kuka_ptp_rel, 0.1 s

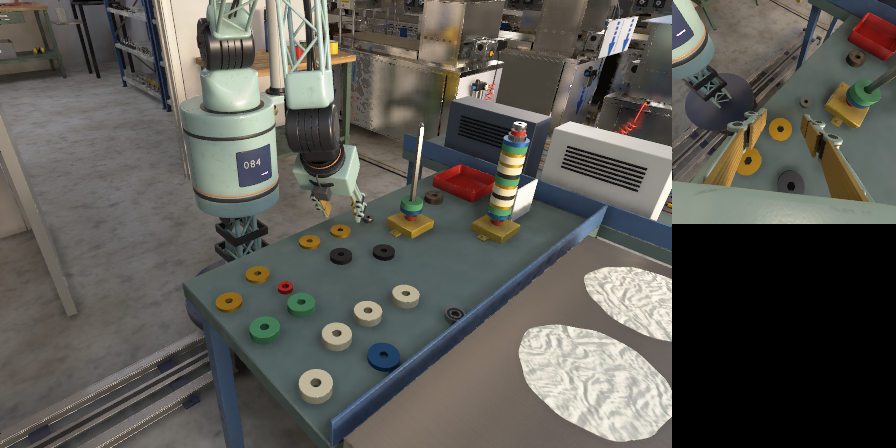R joints 17 48 120 34 45 11, 558 -16 69, -29 50 -81, 86 52 1, 69. Torso joints 162. Camera 1252 -669 609, -63 58 -52, 67 74 2

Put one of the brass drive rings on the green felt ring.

PTP_REL {A1 0.06, A2 0.07, A3 -0.08, A4 -0.05, A5 0.04, A6 -0.01}
